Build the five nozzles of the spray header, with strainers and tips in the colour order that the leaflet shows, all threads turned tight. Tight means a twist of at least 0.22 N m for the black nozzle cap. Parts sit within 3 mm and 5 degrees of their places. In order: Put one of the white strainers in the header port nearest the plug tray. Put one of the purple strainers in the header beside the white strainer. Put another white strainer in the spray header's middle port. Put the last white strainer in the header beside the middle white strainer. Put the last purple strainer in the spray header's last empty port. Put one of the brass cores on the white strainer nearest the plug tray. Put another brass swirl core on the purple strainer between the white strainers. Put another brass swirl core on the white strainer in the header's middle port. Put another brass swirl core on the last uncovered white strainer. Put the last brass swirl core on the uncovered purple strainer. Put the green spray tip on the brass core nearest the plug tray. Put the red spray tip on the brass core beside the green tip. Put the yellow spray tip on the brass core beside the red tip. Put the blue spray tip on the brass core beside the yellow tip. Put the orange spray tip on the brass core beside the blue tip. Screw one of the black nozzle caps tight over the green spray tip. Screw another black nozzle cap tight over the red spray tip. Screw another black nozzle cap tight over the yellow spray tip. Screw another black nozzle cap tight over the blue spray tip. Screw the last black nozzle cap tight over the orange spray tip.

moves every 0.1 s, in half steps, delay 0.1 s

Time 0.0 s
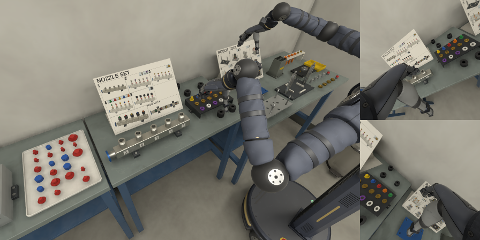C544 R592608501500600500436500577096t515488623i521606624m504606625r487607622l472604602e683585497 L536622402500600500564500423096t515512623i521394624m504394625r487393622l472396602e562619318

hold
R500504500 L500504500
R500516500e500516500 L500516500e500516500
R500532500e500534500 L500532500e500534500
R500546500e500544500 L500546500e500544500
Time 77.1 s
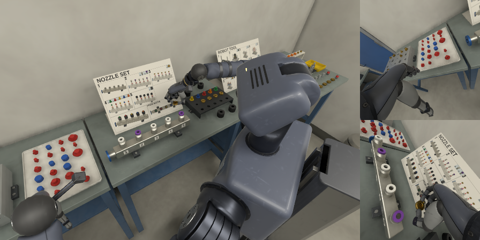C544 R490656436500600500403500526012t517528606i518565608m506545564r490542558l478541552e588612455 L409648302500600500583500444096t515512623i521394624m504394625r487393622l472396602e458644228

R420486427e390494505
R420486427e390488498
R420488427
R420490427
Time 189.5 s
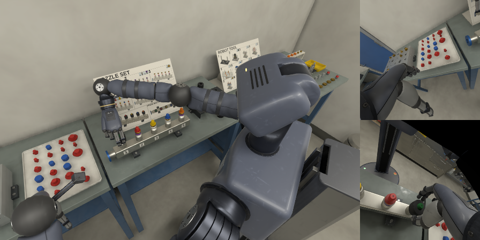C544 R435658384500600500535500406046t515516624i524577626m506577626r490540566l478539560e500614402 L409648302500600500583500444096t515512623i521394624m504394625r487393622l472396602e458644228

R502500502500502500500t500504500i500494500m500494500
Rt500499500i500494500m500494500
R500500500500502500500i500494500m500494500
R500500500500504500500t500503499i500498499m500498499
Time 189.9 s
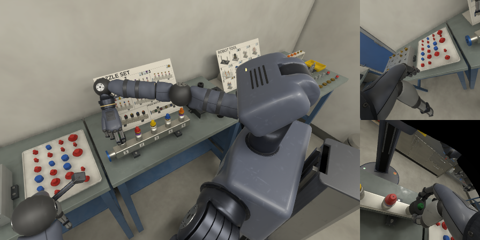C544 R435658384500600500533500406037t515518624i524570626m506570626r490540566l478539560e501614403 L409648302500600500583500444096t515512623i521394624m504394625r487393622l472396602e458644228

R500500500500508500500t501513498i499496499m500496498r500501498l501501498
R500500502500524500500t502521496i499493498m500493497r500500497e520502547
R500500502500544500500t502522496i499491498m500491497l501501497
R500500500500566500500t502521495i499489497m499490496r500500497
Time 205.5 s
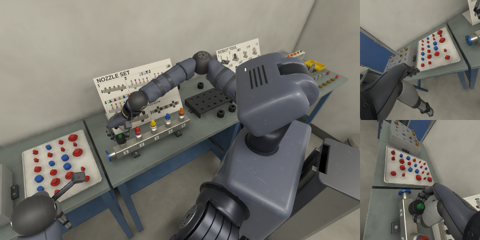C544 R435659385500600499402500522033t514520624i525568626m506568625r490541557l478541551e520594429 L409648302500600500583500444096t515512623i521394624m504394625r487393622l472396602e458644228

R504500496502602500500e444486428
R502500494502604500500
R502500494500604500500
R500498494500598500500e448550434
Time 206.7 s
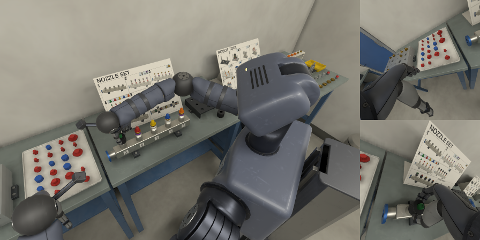C544 R435659385500600500494500600033t515520624i525568626m506568625r490543556l478542551e502604405 L409648302500600500583500444096t515512623i521394624m504394625r487393622l472396602e458644228

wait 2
R498500494500498500500t503513498i498490498m500494498
Rt501503500i500498500m500498500
R500500494500498500500t500499500i500501500m500501500
R500500494500494500500t500498500i500502500m500502500
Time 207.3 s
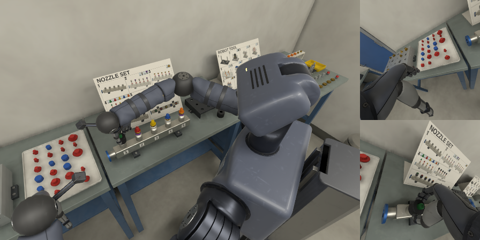C544 R435659385500600500494500600036t514519624i525570626m506570626r490543556l478542551e502604406 L409648302500600500583500444096t515512623i521394624m504394625r487393622l472396602e458644228

R498500496500478498500t500496499i500503499m500503499
R498500498500456498500t500494500i500506499m500506499r500499501l500500501
R500500498500430500500t500496500i500508499m500508499r500498504l500499504
R502500500498410500500t501499501i499507500m500508500r500499503l501497504
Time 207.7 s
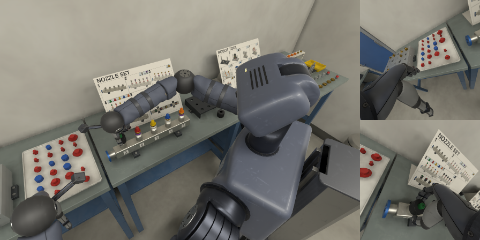C544 R435659384500600500464500593047t514514624i525576625m506576625r490542557l478541552e506603412 L409648301500600500583500444096t515512623i521394624m504394625r487393622l472396602e458644228

R502498502498400500500t501501500i499503500m500503500r500499506l500499504e555490580
R502498504500398500500i499500500
R502500502500398500500i500499500r500499503l500500502 L500500502
R500500500498398500500i500499500m500499500r500500502e556512562
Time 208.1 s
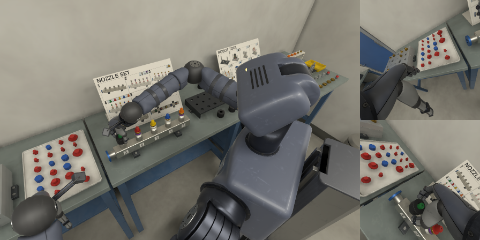C544 R435659384501600501410500544049t515515624i524579625m506579625r490541563l478540556e517602428 L409648302500600500583500444096t515512623i521394624m504394625r487393622l472396602e458644228

R500500500498402500500r500500502l501500502 L500500500
R500500500498408502500r500500502e535514535
R500500500498412502500r500500502l500500502
R498498502498416500500 L500500498
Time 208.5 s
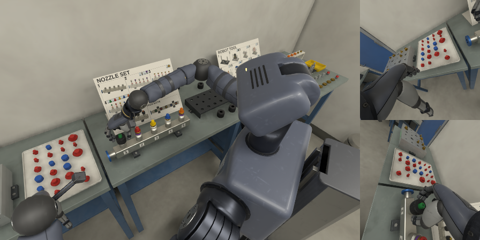C544 R436659384500600501403500477049t515515624i524579625m506579625r490541565l479540558e525605436 L409648302500600500583500444096t515512623i521394624m504394625r487393622l472396602e458644228

R498500502498418500500
R498500500498416500500l501500501
R500502500500414500500r500499501e471556475
R500500500500408500500
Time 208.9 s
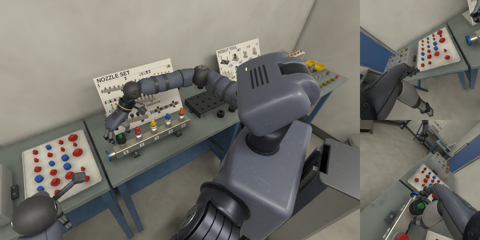C544 R435659384500600500434500425048t515515624i524579625m506579625r490541566l479540559e522615434 L409648302500600500583500444096t515512623i521394624m504394625r487393622l472396602e458644228

R500502500500402500500
R498500500500400500500
R500500498500402500500
R502500498500412500500e431468396
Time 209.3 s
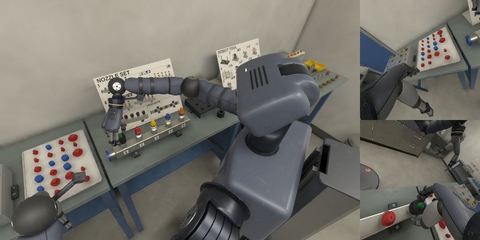C544 R435659384500600499499499400048t515515624i524579625m506579625r490540567l479540559e509618418 L409648302500600500583500444096t515512623i521394624m504394625r487393622l472396602e458644228

R500500500502428500500
R500496502504454500500
R502498500502480500500
hold
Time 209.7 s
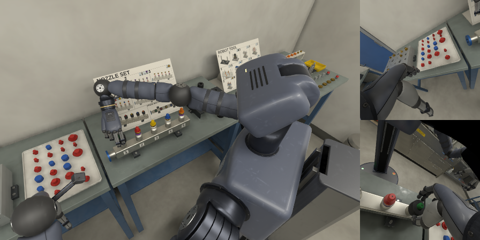C544 R435659384500600499535499406048t515515624i524579625m506579625r490540567l479540559e500614401 L409648301500600500583500444096t515512623i521394624m504394625r487393622l472396602e458644228

hold
R500500502502500500500
hold
Rt500505500i500495500m500495500
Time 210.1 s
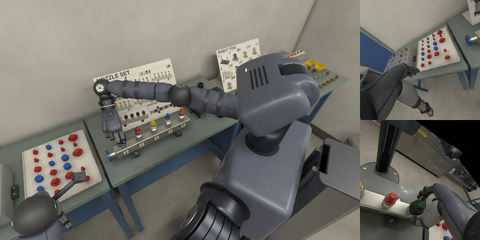C544 R435659384500600500535500406048t515515624i524579625m506579625r490540567l479540559e500613401 L409648302500600500583500444096t515512623i521394624m504394625r487393622l472396602e458644228

R500498500500502500500
Ri500495500m500495500
R500500502500502500500t500504500i500495500m500495500
Rt500499500i500495500m500495500
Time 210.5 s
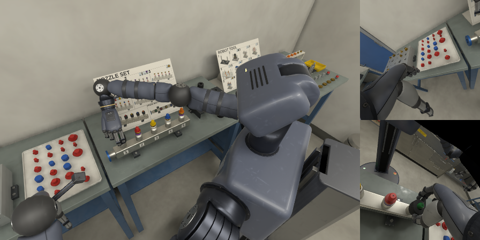C544 R435659384500600500534500406038t515520624i524573625m506573625r490540567l479540559e500613401 L409648302500600500583500444096t515512623i521394624m504394625r487393622l472396602e458644228

R502500500500502500500t500498500i500495500m500495500
Rt500501500i500499500m501500500
R500500502500504500500t501512498i499498499m500498499r500501498l500500499
R500500502500510500500t501519496i499493498m500494497r500500497l500500497e509496520 Le500500502
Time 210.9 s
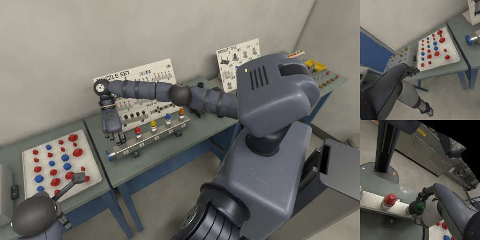C544 R435659384500600500532500405036t515520624i524571625m506571625r490540566l479540559e501614403 L409648302500600500583500444096t515512623i521394624m504394625r487393622l472396602e458644228

R500500500500526500500t501520496i499490498m499491497e522500551
R500500500500544500500t502518496i499490498m500491497r500500497
R500500500500568502500t502519496i499489498m500490497r500500497l501501498
R500500500500584502500r500500497l501501498e567504602
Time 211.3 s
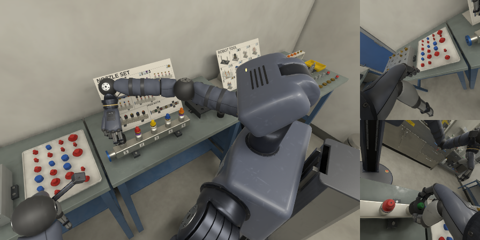C544 R435659384500600501501501400033t515522624i524570625m506570625r490540562l479540556e508615417 L409648302500600500583500444096t515512623i521394624m504394625r487393622l472396602e458644228

R502500500498594502500r500500497l501501498
R502500500498600500500r500500497l500500498
R500500500498596500500e556458554
R500500500500586502500t504520495r500501497l500500498
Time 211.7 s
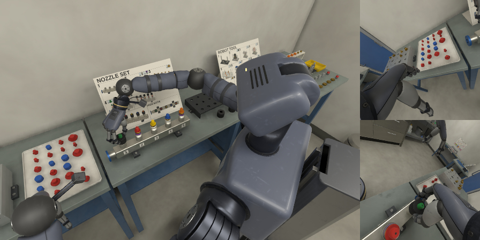C544 R435659384501600500437500423033t513521624i524569625m506570625r490540559l479541554e521611433 L409648302500600500583500444096t515512623i521394624m504394625r487393622l472396602e458644228

R502500500500580502500e526428515
R502500500500578500500
R502500500500576500500r499501499l500501499
R502500500502578500500e491462482
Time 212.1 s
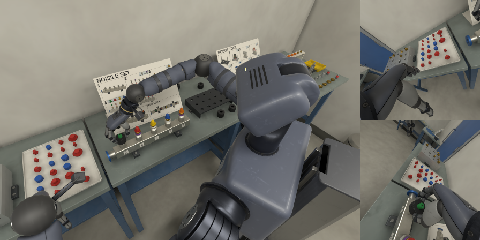C544 R435659384500600499405500469033t513522624i525569625m506570625r490541557l479541552e525596434 L409648302500600500583500444096t515512623i521394624m504394625r487393622l472396602e458644228

R502500500502582500500e481490481
R502500498502588500500t505519496i498489497r500501499l500500499
R502500498502596500500
R500500498502600500500
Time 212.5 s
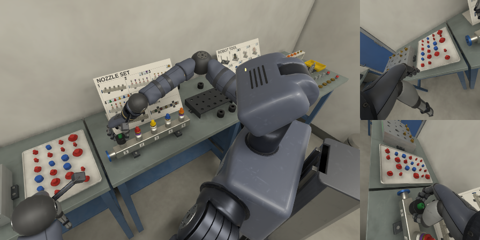C544 R435659385500600499405500532033t515522624i524570626m506570625r490542556l478542551e520593428 L409648302500600500583500444096t515512623i521394624m504394625r487393622l472396602e458644228

R500500498502602500500e444488428
R500500498502602498500
R500500498502602498500
R500498496502596498500e448552434
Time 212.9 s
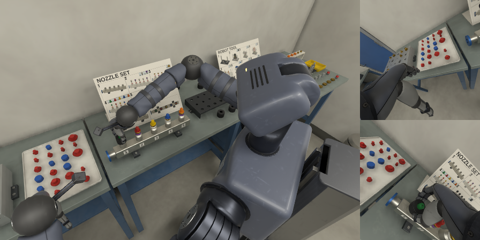C544 R435659385500600499452501588033t515522624i524570625m506570625r490542556l478541551e509593414 L409648302500600500583500444096t515512623i521394624m504394625r487393622l472396602e458644228

R500498496502582498500e456576447
R500500498502560498500
R502500498502530500500
hold
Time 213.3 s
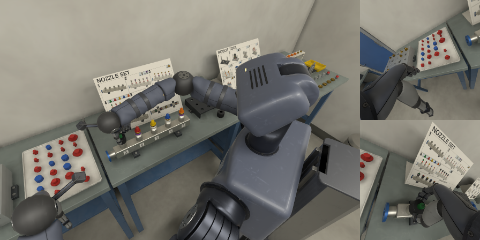C544 R435659385499600500494500600033t515522624i524570625m506570625r490542556l478541551e503603406 L409648302500600500583500444096t515512623i521394624m504394625r487393622l472396602e458644228

R500500498500502498500
hold
hold
R500500498500498500500t502512498i499493499m500494499
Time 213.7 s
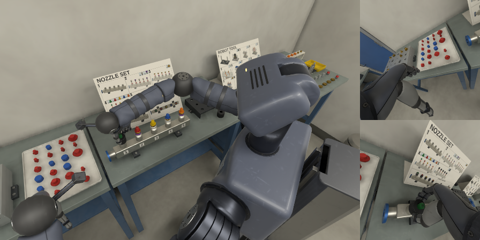C544 R435659385500600500495500600033t515522624i524570625m506570625r490542556l478541551e502604405 L409648302500600500583500444096t515512623i521394624m504394625r487393622l472396602e458644228

Rt500502500i500499500m500499500
R500500498500498500500t500499500i500501500m500501500
R500500498500494500500t500497500i500502500m500502500
R500500498500478500500t500496500i500503500m500503500
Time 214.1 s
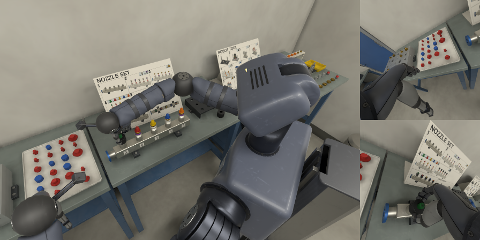C544 R435659384500600500493500600036t515521625i525572626m506572625r490542556l478541551e502604406 L409648302500600500583500444096t515512623i521394624m504394625r487393622l472396602e458644228

R500500500500458500500t500494500i500506500m500506500r500499502l500499501
R500500500500430500500i499507500m500506500r500497503
R500500502500410500500i499504500r500499506l501498505
R502498502500400500500t500499500m500501500r500499504l501499504
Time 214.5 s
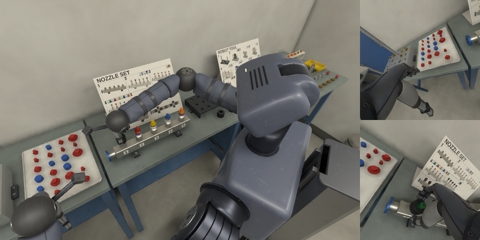C544 R435659384500600500448500585049t515515625i524579626m506579626r490540559l478540553e508602417 L409648301500600500583500444096t515512623i521394624m504394625r487393622l472396602e458644228

R502498502500398500500r500500503e556500576
R500500502500398500500r500500502l500500502
R500500502498398500500r500500502e556512562
R500500500498402500500r500500502l500500502
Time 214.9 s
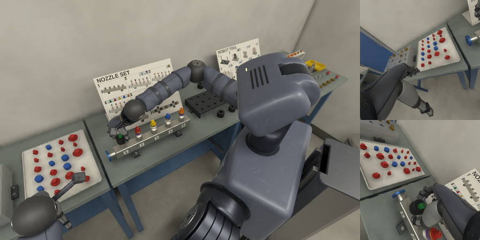C544 R435659384501600500404501526049t515515625i524579626m506579626r490540563l478539556e520603431 L409648302500600500583500444096t515512623i521394624m504394625r487393622l472396602e458644228

R500500502498408502500r500500502e539510537
R500500502498414500500r500500502l500500502
R498498502498418500500r500500502
R498500502498418500500
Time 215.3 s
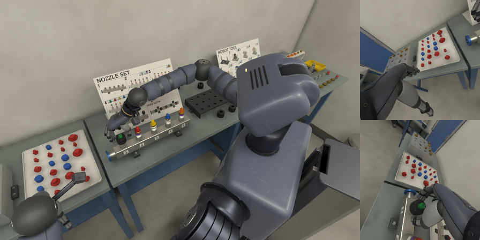C544 R435659384501600501407501463049t515515625i524579626m506578626r490540565l478539558e525607436 L409648302500600500583500444096t515512623i521394624m504394625r487393622l472396602e458644228

R498500502498416500500l501500501
R500500502500414500500e471558475
R500500500500408500500
R500502500500402500500
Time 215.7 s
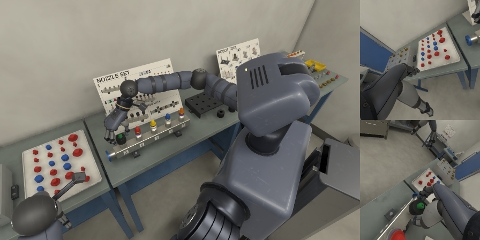C544 R435659384501600500447501415049t515515625i524579626m506578626r490540566l479539559e519618431 L409648302500600500583500444096t515512623i521394624m504394625r487393622l472396602e458644228

R500500498500400502500
R500500498500400500500
R500502500500412500500e429464394
R500500500502428500500
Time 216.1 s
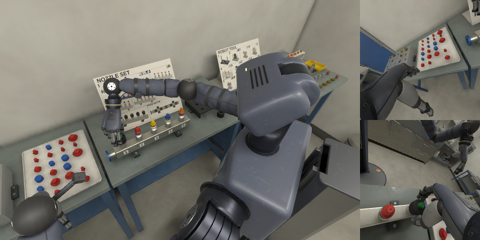C544 R435659384500600499508499400049t515515625i524579626m506578626r490540566l479539559e509619418 L409648302500600500583500444096t515512623i521394624m504394625r487393622l472396602e458644228

R500496502504454502500
R502498500502480500500
hold
hold
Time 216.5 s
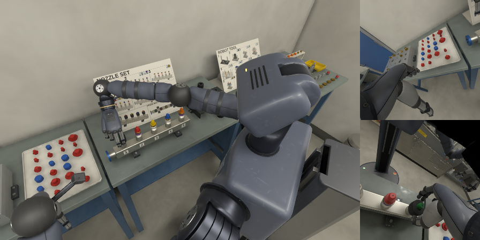C544 R435659384500600499535499406049t515515625i524579626m506578626r490540566l479539559e500613401 L409648301500600500583500444096t515512623i521394624m504394625r487393622l472396602e458644228

hold
hold
Rt500505500i500494500m500495500
R500500500500502500500
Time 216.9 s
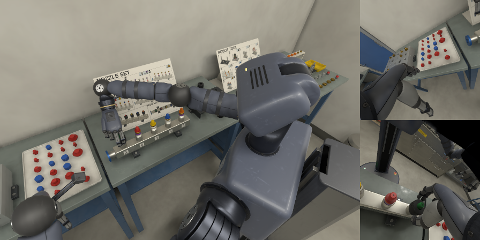C544 R435659384500600500534500406048t515515625i524578626m506578626r490540566l479539559e500613401 L409648301500600500583500444096t515512623i521394624m504394625r487393622l472396602e458644228

Rt500505500i500494500m500495500
R502500500500502500500t500505500i500493500m500495500
Rt500499500i500493500m500495500
R500500500500502500500t500499500i500493500m500495500
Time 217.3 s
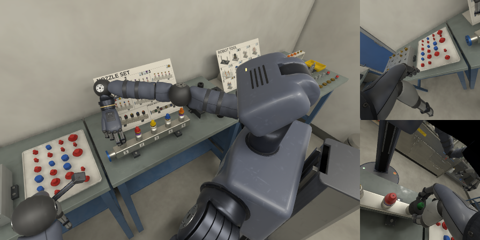C544 R435659384500600500533500406037t515519625i524570626m506571626r490540566l479539559e501613402 L409648302500600500583500444096t515512623i521394624m504394625r487393622l472396602e458644228

R500500500500504500500i500499500m500494500
R500500502500508500500t500507499i499496499m500498499
R500500504500524500500t501516497i499493498m500496498r500501498l500500498e520502549
R500500504500544500500t502523495i499489496m500493496r500500497
